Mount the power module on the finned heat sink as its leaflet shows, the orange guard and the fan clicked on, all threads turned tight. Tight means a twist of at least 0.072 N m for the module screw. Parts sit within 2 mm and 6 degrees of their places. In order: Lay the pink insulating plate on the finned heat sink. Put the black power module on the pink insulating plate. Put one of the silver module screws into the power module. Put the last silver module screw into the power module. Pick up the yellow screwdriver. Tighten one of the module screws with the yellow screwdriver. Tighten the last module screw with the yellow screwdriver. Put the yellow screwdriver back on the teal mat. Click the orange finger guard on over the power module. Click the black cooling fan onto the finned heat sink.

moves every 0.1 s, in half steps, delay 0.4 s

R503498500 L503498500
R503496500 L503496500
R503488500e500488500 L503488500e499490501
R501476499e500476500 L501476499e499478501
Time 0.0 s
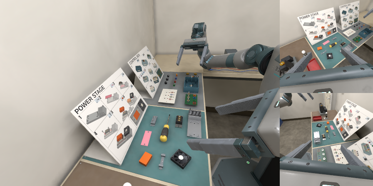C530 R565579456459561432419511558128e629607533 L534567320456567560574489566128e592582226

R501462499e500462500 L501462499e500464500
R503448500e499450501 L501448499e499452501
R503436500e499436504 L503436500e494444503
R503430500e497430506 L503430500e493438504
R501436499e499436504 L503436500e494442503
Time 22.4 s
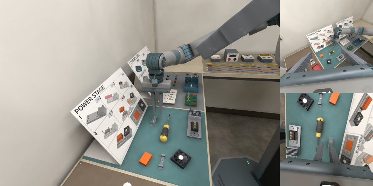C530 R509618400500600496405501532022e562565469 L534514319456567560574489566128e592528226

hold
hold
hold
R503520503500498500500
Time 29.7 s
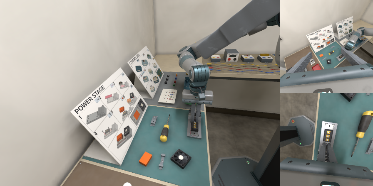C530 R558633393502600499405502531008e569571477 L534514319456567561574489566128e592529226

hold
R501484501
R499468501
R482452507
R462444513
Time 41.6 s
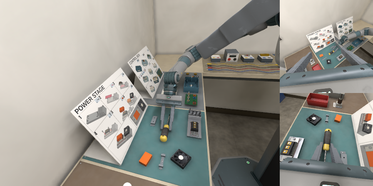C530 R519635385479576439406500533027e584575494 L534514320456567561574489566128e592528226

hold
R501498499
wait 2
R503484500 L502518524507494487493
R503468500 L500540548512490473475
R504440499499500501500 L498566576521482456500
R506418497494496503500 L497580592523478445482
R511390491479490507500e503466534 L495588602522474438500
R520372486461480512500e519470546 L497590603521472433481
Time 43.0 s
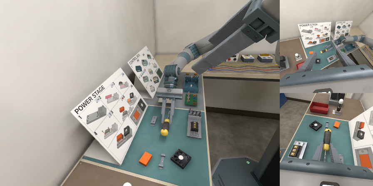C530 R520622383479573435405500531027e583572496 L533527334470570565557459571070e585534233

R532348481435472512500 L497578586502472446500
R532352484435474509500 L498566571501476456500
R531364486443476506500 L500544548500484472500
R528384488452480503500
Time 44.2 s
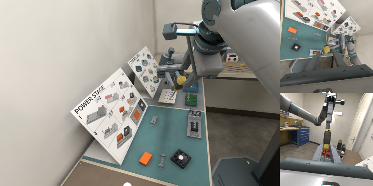C530 R530571377501506400400498499027e594581499 L532552361496576565501435576052e568546254

R504498499 L504496499
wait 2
L503496500
hold
R501498499
hold
L503502503
L503516514
L502534530
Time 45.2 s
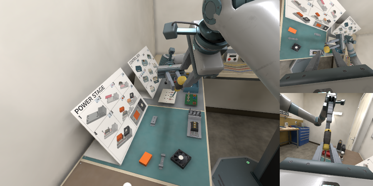C530 R531571377501506400400498499027e594581499 L532552361496576565501435576052e568546254

L500550542499500499500
L499558550
L499556550
L500550545
L502540535
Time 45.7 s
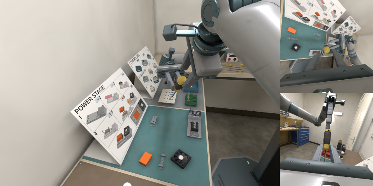C530 R531571377501506400400498499027e594581498 L532554363496576565501435576052e568547255

L502530527
L502516516
L501508507
hold
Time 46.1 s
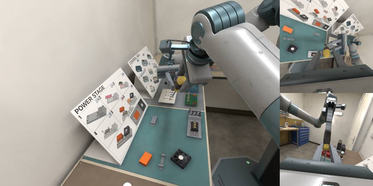C530 R530571377501506400400498499027e594581498 L531562370497576565501435576052e567552260

hold
hold
L503498500500500500466
hold
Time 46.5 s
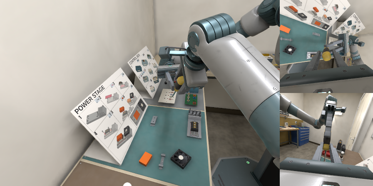C530 R531571377501506400400498499027e594581498 L531566374496576565501435576052e566555262

hold
hold
hold
hold
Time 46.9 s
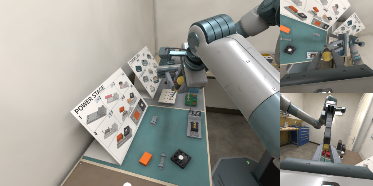C530 R531571377501506400400498499027e594581498 L531566374496576565501435576030e566555262

R503498500499500501521
hold
hold
R503498500500500500500
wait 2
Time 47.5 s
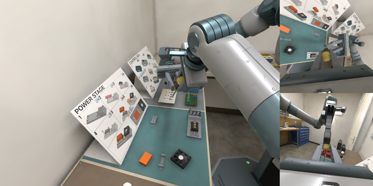C530 R530571377501506400400498499045e594581498 L531566374496576565501435576029e566555263

hold
R503496523
R502496547
R502494569
R502494578 L506498503
R495486576503502500500 L521504515496496499500
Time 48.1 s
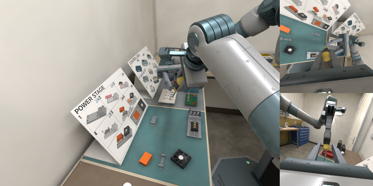C530 R531571377501506400400497499048e594581498 L531566374496576565501435576029e566555263

R487482574510506498500 L541512529487492493500
R475500579527516498500 L561528543472478483500
R467524591542526497500 L573544549453464474500
R463548601554534494500 L580556553442450468500
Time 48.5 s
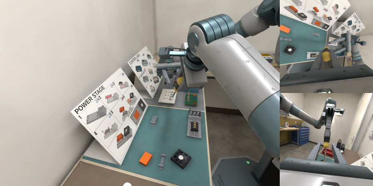C530 R531571385501506400400497499048e598580503 L531566374496576565501435576029e566555263

R462562608556538491500 L583560553435444470500
R462568611559540488500 L583564550432440475500e427428658
R462572611561542484500 L578564546432438481500e432400658
R460572612561544481500 L570570537440446486500e446392638
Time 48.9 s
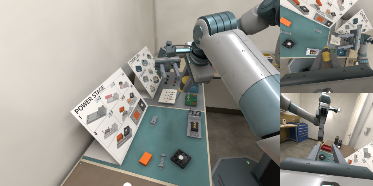C530 R527571397495516401400498505048e601572511 L538570379497583555489445583029e561553270

R464570611559542480500 L555570526452454492500e466422615
R467564605554540477500 L537558514470470496500e485466575
R473554591545534480500 L520540505e496496541
R482536564531524486500 L508522500e500504514
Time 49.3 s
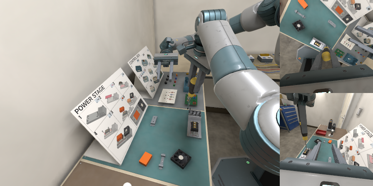C530 R522579412480542411402499522048e604556523 L549579387499596527461475589029e550543293

R490520535
hold
R501500504504502499500
hold
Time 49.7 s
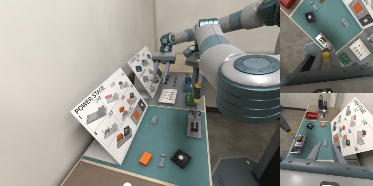C530 R516592430469570436410501545048e603547526 L557590392500600500440500580029e546534308

hold
hold
hold
hold
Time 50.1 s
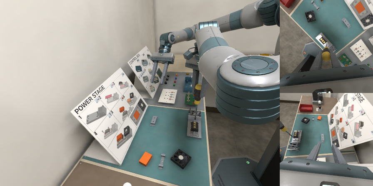C530 R514594435468576444413500550048e603546526 L558592392500600500439500580029e546534308

hold
R501498496 L503498497
hold
hold
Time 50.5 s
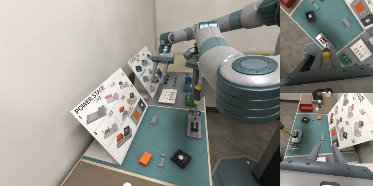C530 R514594435468577444413500550048e602545526 L558592392500600500439500580029e546534308

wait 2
L501502499
L500508497
L500516497
L500522497500508500500e501506501
L501518499500548500500e494468497
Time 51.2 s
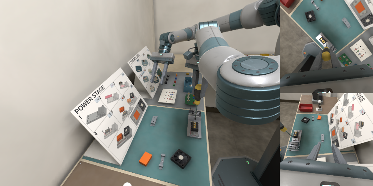C530 R514594435468577444413500550048e602546526 L558592392500600500439500580029e546534308

L501510499500594500500
L503506497500632500500
L503506497500650500500
R501498499 L501506496500658500500
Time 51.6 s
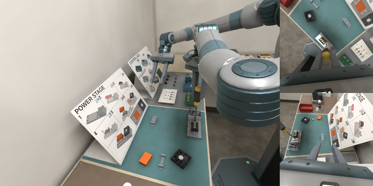C530 R514594435468577444413500550048e602546526 L557594392500600500440500580029e546536308

L501506496500660500500
L501506496500662500500
L501506496500662500500
L503506497500662500500
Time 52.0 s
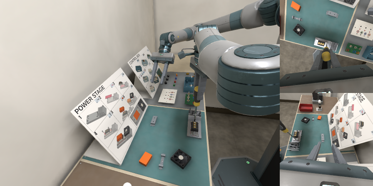C530 R514594435468577444413500550048e602546526 L557594392500600500491500600029e545529308

L501506499500662500500
L501506499500662500500
L500506497500662500500e499484501
L501506496500662500500
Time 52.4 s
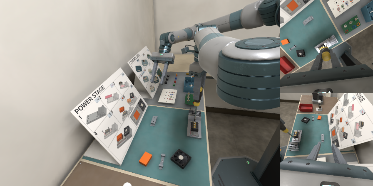C530 R514594435468577444413500550048e602546526 L557594391500600500576500565029e545526308

L503506497500662500500
L503506497500662500500
L501506499500662500500
L501506499500662500500
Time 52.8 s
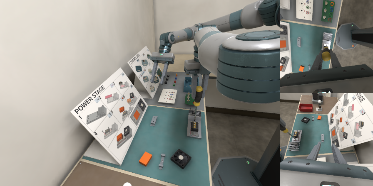C530 R514594435468577444413500550048e602546526 L557594391500600500599500486029e544524308

L501506499500660500500
L501506499500660500500
L503506497500662500500
L503506497500662500500
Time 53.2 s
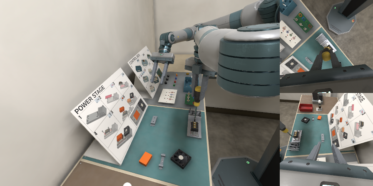C530 R514594435468577444413500550048e602546526 L557594391500600500555500416029e544521308

L503506497500662500500e500488506
L503506497500656500500
L503506497500620500500
L503506497500574500500
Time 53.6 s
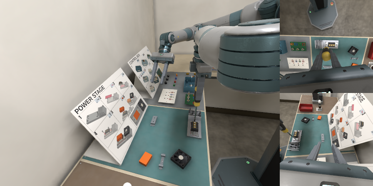C530 R514594435468577444413500550048e602546526 L557594392500600500474500403029e544519308

hold
hold
hold
hold
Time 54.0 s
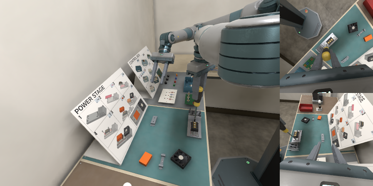C530 R514594435468577444413500550048e602545526 L557594392500600500415500448029e544517308

L503498497500494500500
L503492497500482500500
L503490497500442500500
L503490497500400500500
